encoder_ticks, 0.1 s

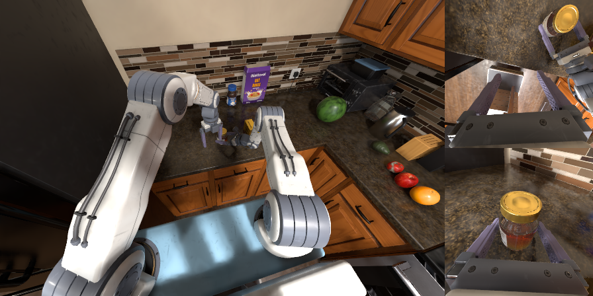R joints 17 86 75 112 56 20, 887 -177 33, 69 59 -42, 65 -76 0, 80. L joints -32 53 76 0 51 -130, 736 -94 182, 0 0 -100, 32 -95 0, 80. Torso joints 926. Camera 234 -19 748, 61 -16 -78, -25 -97 0
2244,3028,2896,3325,2686,2273,80,1689,2654,2907,2046,2630,573,80,926

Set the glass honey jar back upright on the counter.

2276,2990,2966,3312,2708,2240,80,1689,2654,2908,2046,2630,574,80,926
